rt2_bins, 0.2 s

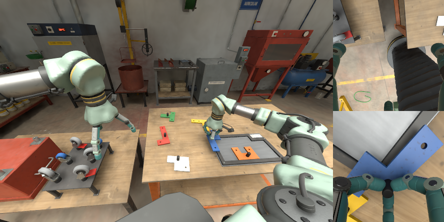R 423 -488 47, -2 -1 -100, 22 98 -1, 10, tips 0 -14 132, 11 6 132, -11 6 132. L 451 32 262, 0 0 -100, 0 -100 0, 142, tips 0 82 147, 71 -41 147, -71 -41 147. Base. Head -24 35. Camera 107 -40 582, 74 -34 -58, -41 -91 0

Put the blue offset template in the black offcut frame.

0 98 101 125 126 129 132 255 128 128 128 128 128 128 128 128 128 128 128 128 128 128 128 0 128 128 128 128 128 128 128 128 128 128 128 128 128 128
